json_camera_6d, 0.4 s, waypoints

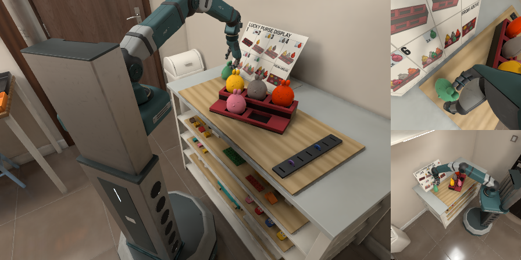R 193 -385 1255, -27 32 91, 50 85 -15, 42, tips 15 18 125, 21 75 125, 4 75 125. Base. Camera 1440, -9 -77 -63
{"arm": {"position": [0.193, -0.385, 1.255], "rotation": [0.820, -0.414, 0.394, 0.503, 0.851, -0.153], "gripper": 0.042, "thumb": [0.015, 0.018, 0.125], "index": [0.021, 0.075, 0.125], "middle": [0.004, 0.075, 0.125]}, "base": [0.000, 0.000, 0.000]}

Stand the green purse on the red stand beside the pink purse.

{"arm": {"position": [0.193, -0.385, 1.256], "rotation": [0.821, -0.414, 0.393, 0.502, 0.851, -0.152], "gripper": 0.020, "thumb": [0.015, 0.031, 0.125], "index": [0.021, 0.064, 0.125], "middle": [0.004, 0.064, 0.125]}, "base": [0.000, 0.000, 0.000]}
